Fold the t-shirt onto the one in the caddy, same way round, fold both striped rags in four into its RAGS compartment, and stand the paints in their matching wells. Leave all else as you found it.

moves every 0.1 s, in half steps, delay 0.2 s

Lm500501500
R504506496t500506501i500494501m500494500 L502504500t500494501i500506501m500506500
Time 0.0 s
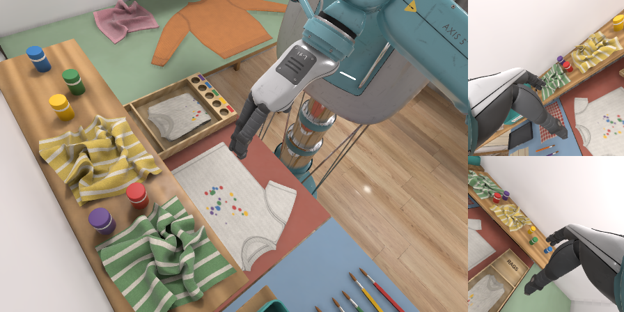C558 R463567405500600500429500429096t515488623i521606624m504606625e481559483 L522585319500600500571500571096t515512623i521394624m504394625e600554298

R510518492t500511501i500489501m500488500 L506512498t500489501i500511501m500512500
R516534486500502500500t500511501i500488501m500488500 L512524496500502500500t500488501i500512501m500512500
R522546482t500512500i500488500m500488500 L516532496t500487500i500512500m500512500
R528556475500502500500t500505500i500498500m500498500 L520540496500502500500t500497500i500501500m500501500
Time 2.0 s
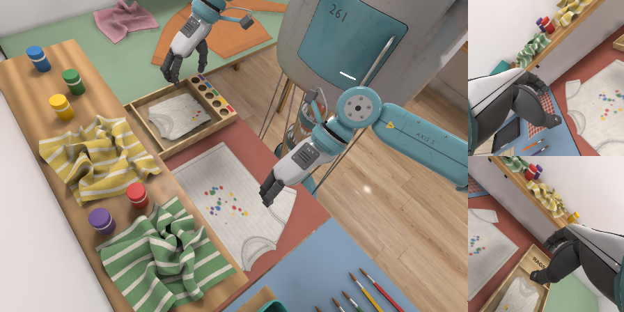C558 R488628387500600500424500435061t515509624i521585625m504585625e484586473 L541632316500600500576500565061t515491624i521415625m504415625e623578294

R524572490500504500500 L518564500
R522572490 L518564500500502500500
R522572492500502500500 L518566502500502500500e514522508
R520574494500502500500 L518566502500504500500
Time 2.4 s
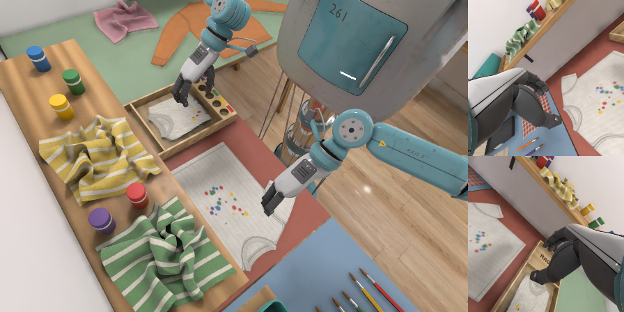C558 R494643384500600500422500437061t515509624i521585625m504585625e488595470 L544646316500600500577500563061t515491624i521415625m504415625e627584296

R520574494500502500500 L516566502
R520574494500504500500 L516566502500502500500
R520574496e522530490 L516566504
R518572498e520526490 L516568504500502500500
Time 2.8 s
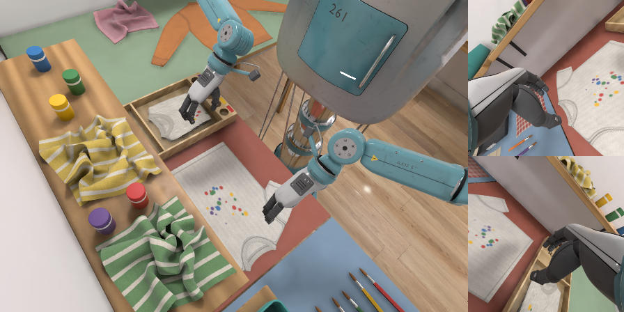C558 R498659383500600500421500438061t515509624i521585625m504585625e493603468 L548660316500600500579500562061t515491624i521415625m504415625e630590298

R516574498500502500500e524526492 L516570504
R516574500e526528491 L514570504
R518574502e526526491 L514572504
R518576502 L514574504
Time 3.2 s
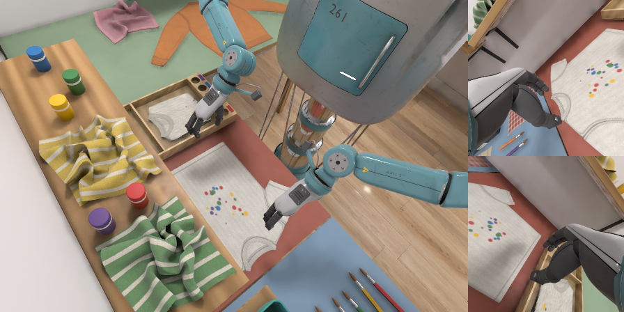C558 R502675382500600501420500440061t515509624i521585625m504585625e498609465 L552675317500600500579500561061t515491624i521415625m504415625e631596301

R516576502 L514576504
R516572504 L514574506e494530524
R514566506 L512566506500502502500
R510554504 L510554504
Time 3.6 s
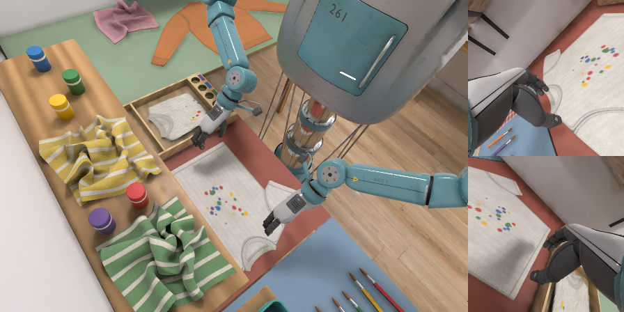C558 R505692383500600501420500440061t515509624i521585625m504585625e504615463 L555691317500600500579500561061t515491624i521415625m504415625e631603307

R508540504 L506542504
R504524502 L504526502
hold
hold
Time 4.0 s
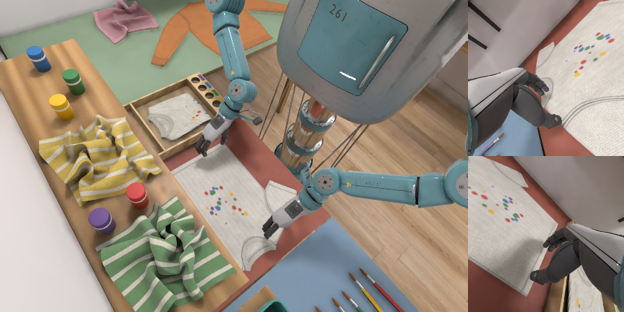C558 R508702383500600501420500440061t515509624i521585625m504585625e510619461 L557702318500600500580500560061t515491624i521415625m504415625e630609311

R500500500 L500500500
R500510500 L498510500
R500518498498500500500 L496518500
R500522498 L496522500502498498500
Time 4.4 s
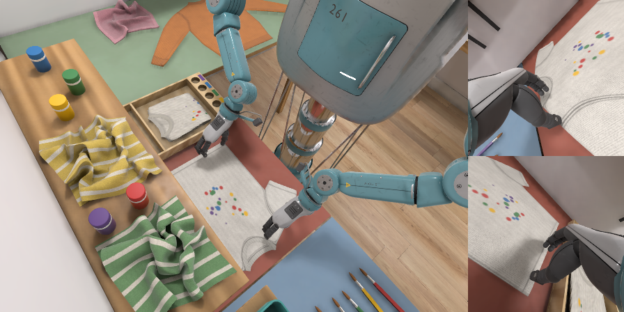C558 R508703383500600500420500440061t515509624i521585625m504585625e510620461 L557703318500600500580501560061t515491624i521415625m504415625e630609312

R498520498 L498520500
R498514498 L498512500
hold
hold
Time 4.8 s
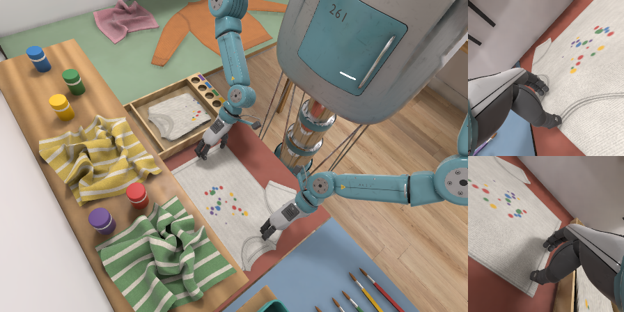C558 R507707383500600500420500440061t515509624i521585625m504585625e512621459 L556707319501600501579499561061t515491624i521415625m504415625e628611314

L500500500
hold
R500502500 L500504500
R500504500 L500506500
R500506500 L500506500
R500506500 L500504500
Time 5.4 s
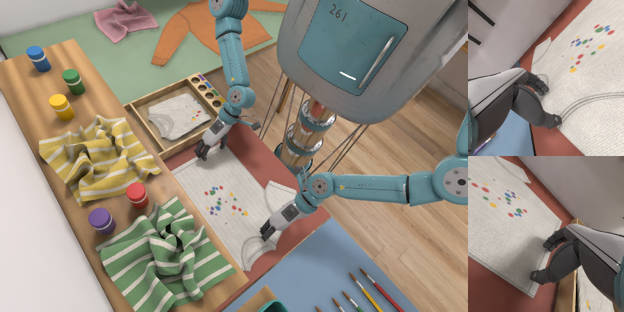C558 R507708383500600500420500440061t515509624i521585625m504585625e512621459 L556708318501600501579499561061t515491624i521415625m504415625e628612315

R500506500 L500506500
R500506500 L500506500
R500506500 L500506500
R500506500 L500506500
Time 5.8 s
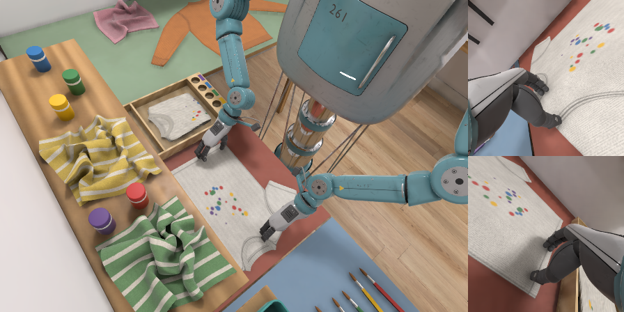C558 R507709383500600500420500440061t515509624i521585625m504585625e513622458 L556709318500600501579499561061t515491624i521415625m504415625e628612316

R500506500 L500506500
R500506500 L500506500
L500506500500500500500
hold
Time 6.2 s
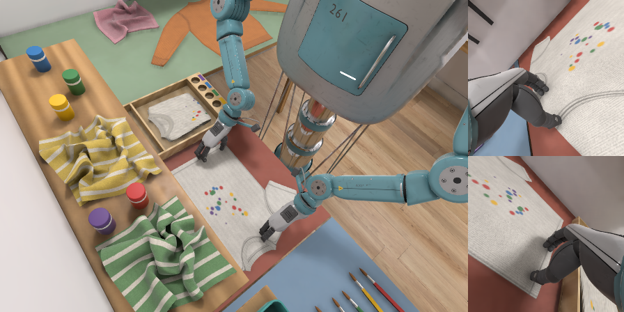C558 R507710383500600499420499440062t515509624i521585625m504585625e513622458 L556710318500600500579500561061t515491624i521415625m504415625e627613316

Lm500499501
Ri500501500 Lt501500500
R500506502m500501501 Li500499500
Lm500498501
Rt500504501i500498500m500498501 Lt501497500i500502500m500502501
Rt500506500i500495500m500495500 Lt500495500i500505500m500505500
Rt500505500 Lt500495500
Ri500495500m500495500 Lt500495500i500505500m500505500
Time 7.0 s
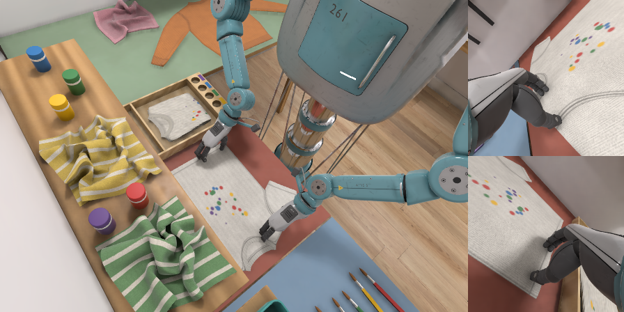C558 R507710383500600499420499440061t515509625i521584625m504584625e514622458 L556710318500600500579500561060t515491624i521416625m504416625e627613317

R500506502t500504500i500495500m500495500 Lt500495500i500505500m500505500
Rt500505500i500495500m500495500 Li500505500m500505500
Ri500495500m500495500 Lt500496500i500505500m500505500
Rt500505500i500495500m500495500 Lt500496500i500505500m500505500
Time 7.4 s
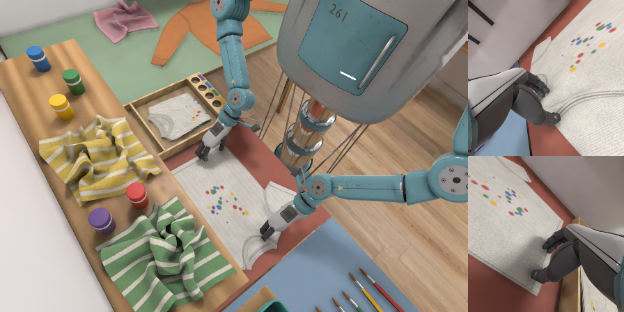C558 R507710383500600499420499440051t515512624i521579625m504579625e514622458 L555710318500600500579500561049t515486624i521421625m504422625e627613317

Ri500495500m500495500 Lt500496500i500505500m500504500
Rt500505500i500495500m500495500 Lt500496500i500505500m500504500
Ri500495500m500495500 Lt500496500i500505500m500504500
Rt501505500i500495500m500495500 Lt500496500i500505500m500504500
